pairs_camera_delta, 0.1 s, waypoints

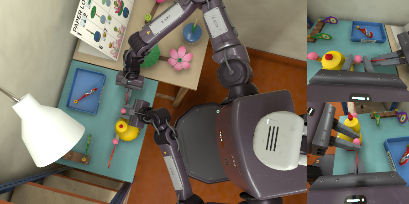R -113 -17 1262, -17 77 62, -97 -25 3, 2. L -126 39 1239, -72 -9 69, 25 -96 13, 32. Base. Camera 1320, 0 -14 -99

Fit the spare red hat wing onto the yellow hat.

R: position x=+0 y=+1 z=-1 grip=-2 | L: position x=+1 y=-1 z=-4 rotation rx=+0.0 ry=+0.1 rz=+0.3 | base forward=+0 left=-1 turn_left=+0.0
